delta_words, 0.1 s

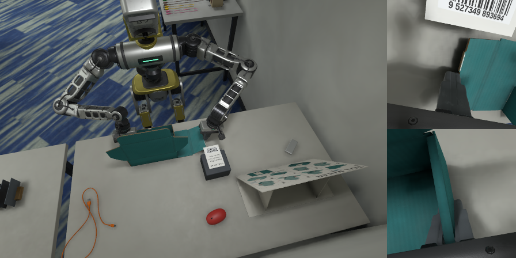R -331 953 470, 9 86 -50, -98 -1 -21, 9. L 60 937 540, -24 97 -6, -95 -25 -20, 0. Base. Camera 979, 0 84 53, 100 0 0

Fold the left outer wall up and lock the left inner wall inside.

R right 1 down 11 near 1 tipnear 1 close 2 L left 22 up 12 near 5 tipnear 2 tipleft 10 open 1 B500500500
